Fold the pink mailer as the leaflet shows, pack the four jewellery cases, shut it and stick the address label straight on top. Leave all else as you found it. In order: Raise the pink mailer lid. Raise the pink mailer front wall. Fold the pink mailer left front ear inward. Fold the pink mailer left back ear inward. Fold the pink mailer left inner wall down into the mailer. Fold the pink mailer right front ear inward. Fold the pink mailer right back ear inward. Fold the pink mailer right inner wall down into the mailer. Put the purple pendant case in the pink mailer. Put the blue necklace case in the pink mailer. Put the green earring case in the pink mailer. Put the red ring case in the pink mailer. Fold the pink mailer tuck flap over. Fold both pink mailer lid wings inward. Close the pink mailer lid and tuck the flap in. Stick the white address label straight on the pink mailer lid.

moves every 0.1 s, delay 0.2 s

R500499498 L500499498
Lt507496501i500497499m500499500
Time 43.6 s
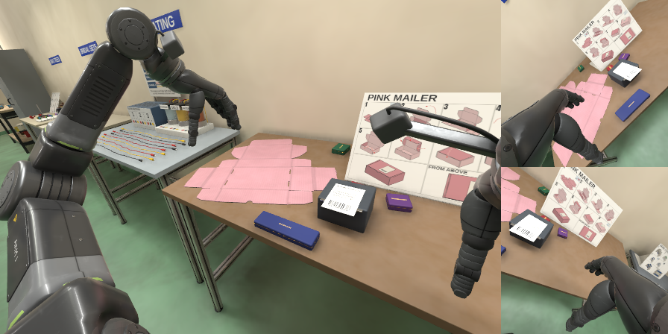C528 R558561295500600500576500566096t515488623i521606624m504606625r487607622l472604602e595534226 L475538365500600500424500434096t515512623i521394624m504394625r487393622l472396602e405543325 E549522

Lt537474501i501491496m500491499r500496499
R500499499 L500498499t558443487i503475486m500478495r499487495l497496497
Lt549419467i505470479m500461483r497472485l494491493
Lt509413453i504473478m500465479r496470480l490484486
Lt485440464l491484485
Lt480469482i501495495m501492492r498491492l495492492
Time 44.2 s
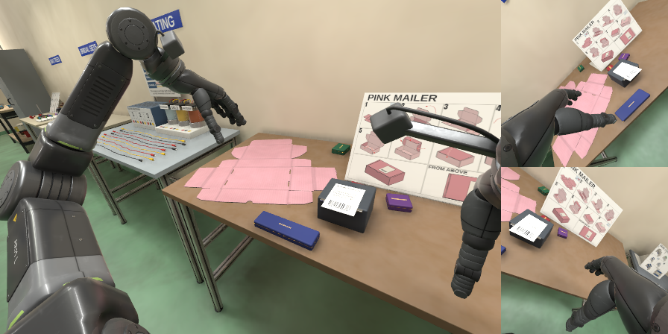C528 R558561295500600500576500566096t515488623i521606624m504606625r487607622l472604602e595534226 L475538365500600500424500435073t575459612i524373613m504369619r486378616l469393601e405543325 E549522

Li501499499m501498498l498497497
Lt496498500i499517509m500511509r500504504l499500499
Lt502502502i498541510m500537517r501524513l501509505
Lt503504503i497551501m500556510r503547513l504529510
Lt503504503i498537492m500551497r503551503l506543503
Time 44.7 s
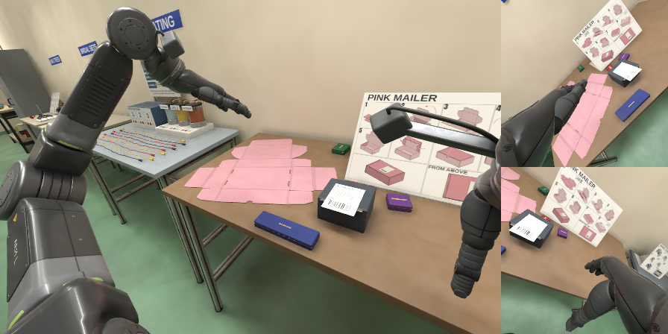C528 R558561295500600500576500566096t515488623i521606624m504606625r487607622l472604602e595534226 L475538365500600500424500434029t560399576i526362604m505348603r483357600l462381590e405543325 E549522

Lt502503502m500529492r502535494l505535495
Lt503502501r501516494
Lm500504499r500506497
Li500501499r500503497l500503497
Rm500498500 Lr500502498
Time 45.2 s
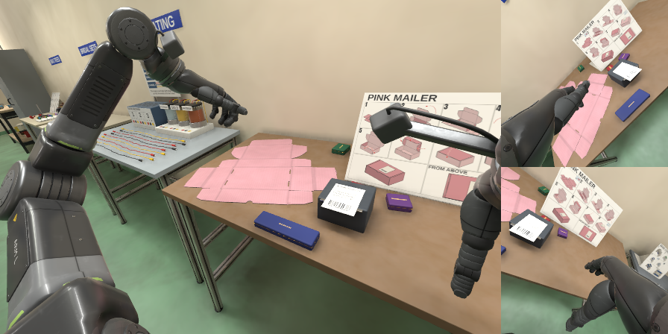C528 R558561295500600500576500566096t515488623i521606624m504606625r487607622l472604602e595534226 L475538365500600500424500435000t563403580i523419606m505414612r487418608l468428594e405543325 E549522

Ri498500500m500481499r500489501l500498501
Ri496500500m500456485r500458494l502476507
Ri495500500m502445462r502437467l506446496
Rm502460457r503450448l507439468
Ri498500500m502483470l505462455
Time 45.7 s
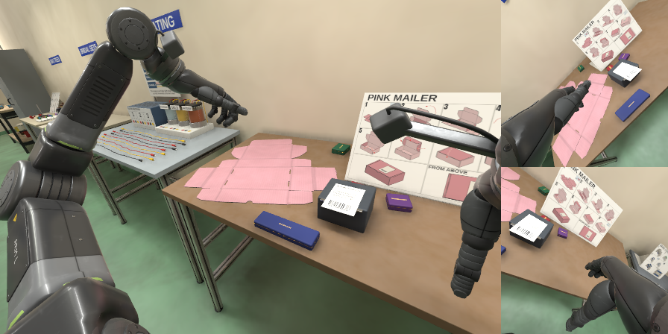C528 R558561295500600500576500566091t515488623i519605624m504583622r487589622l472597606e595534226 L475538365500600500424500435000t565404580i523420605m505416612r487421606l468431591e405543325 E549522

Rl501489465
Rm500499494l500501487
Rm500500495r500501495l501500495
R499496498l501501496 L499496498
R499489498r500500498l501500498e496485496 L499489497e496490496
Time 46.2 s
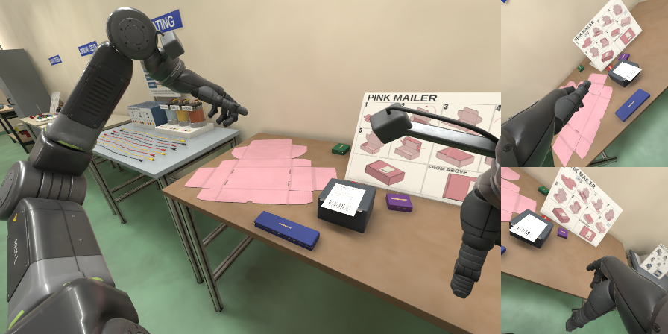C528 R558561295500600500576500566071t515488623i515605624m506543579r490539571l478538564e595534226 L475538365500600500424500435000t565404580i523420605m505416612r487421606l468431591e405543325 E549522

R499481497501500499500r500500499l500501499e494472491 L498481496501500499500e493478493
R499473497e492463488 L498473496e491467490
R498470496e491464490 L499470497e492462489
R500470498e491466492 L500470499e495460490
R501474500e493470493 L501473500e495465492
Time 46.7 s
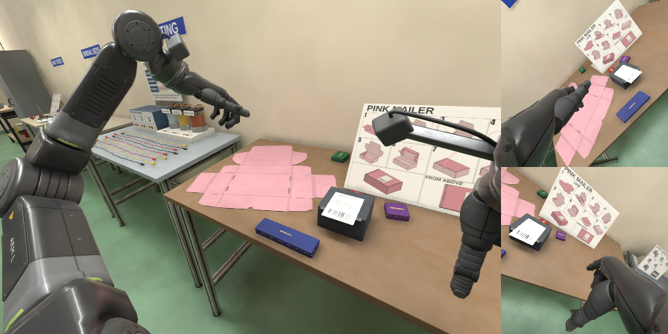C527 R560561297501600501576499565072t515488623i515606624m506544574r490540566l479539560e596532225 L477538367501600501424501435000t565404580i523420605m505416612r487421606l468431591e406541325 E549522

R502476500e493472494 L501476499e495468493
R501476500e494472494 L501475500e496468494
R501476499e494472494 L501475499e497469494
R501478499e495475495 L501477499e497471495
R501479499e495476496 L501479499e498473496
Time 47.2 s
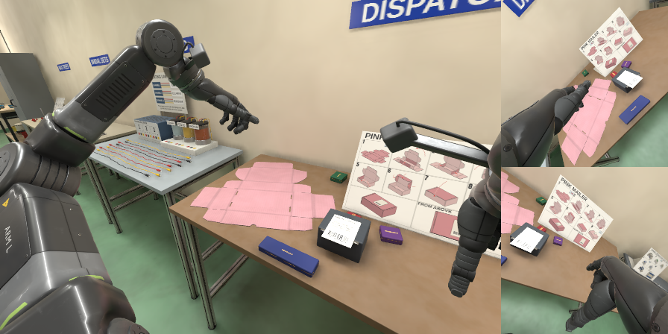C525 R566562302501600500576499565072t515488623i515606624m506544574r490540566l479539560e598530226 L483539372501600500424501435000t565404580i523420605m505416612r487421606l468431591e410536326 E549522

R501480499500500501500e496477497 L502480500500500500500e498475497
R501482499e496477497 L502481500e498475498
R502487500e497480498 L502486500e497480499
R502493500500500500500e498487499 Le498489500
hold
